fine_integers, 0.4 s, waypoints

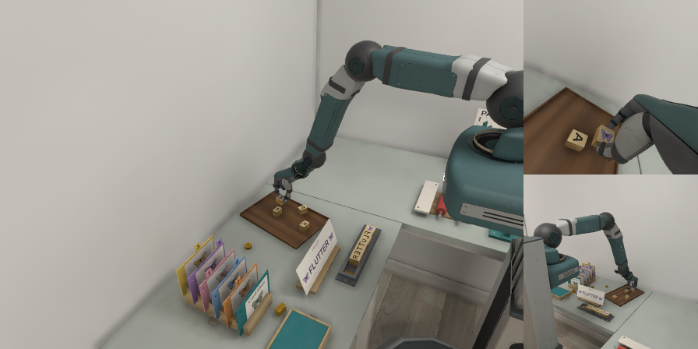R 663 -103 54, 7 12 -99, 93 -37 2, 14, tips 16 27 124, 15 68 125, 6 44 68. Camera 146 840 847, 45 -71 -54, -86 -50 -6
66267,-10281,5355,-25478,-17219,-1988,1393,1552,2677,12432,1494,6764,12550,644,4377,6797

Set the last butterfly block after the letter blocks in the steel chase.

58673,-3363,10506,-25827,-19172,-6597,0,1626,3682,12217,1623,5742,12325,647,4378,6351
